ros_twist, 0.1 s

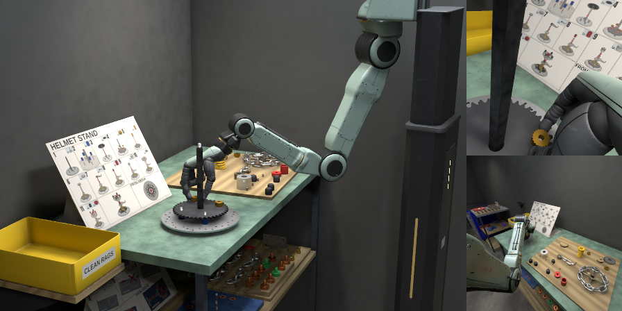R 485 474 65, -9 32 -94, 93 36 3, 12, tips 20 35 148, 21 78 149, 8 54 76, -13 52 68. Camera -607 2163 763, 48 -84 -27, -87 -49 0

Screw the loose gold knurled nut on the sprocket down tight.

twist: {linear: {x: 0.001, y: -0.001, z: 0.000}, angular: {x: -0.02, y: 0.03, z: 1.43}}
gripper: {position: 0.011}
thumb: {thumb_x: -0.014, thumb_y: -0.004, thumb_z: -0.007}
index: {index_x: 0.000, index_y: 0.000, index_z: 0.000}
middle: {middle_x: 0.000, middle_y: 0.000, middle_z: 0.000}
ring: {ring_x: 0.000, ring_y: 0.000, ring_z: 0.000}
